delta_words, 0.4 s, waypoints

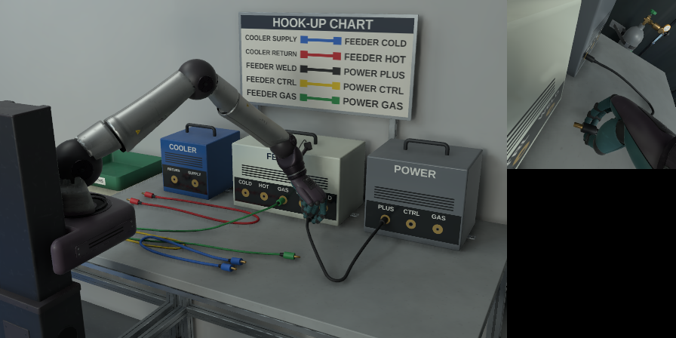R 158 668 1591, -9 97 24, 80 21 -56, 13, tips 13 33 124, 24 60 125, 7 63 125, -10 43 56, -22 42 51. Base. Camera 1547, -1 31 95, 100 2 0

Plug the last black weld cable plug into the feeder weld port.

R away 1 tipnear 1 close 13t507524491i498491496m498487494r500499500l501499501 B500500500
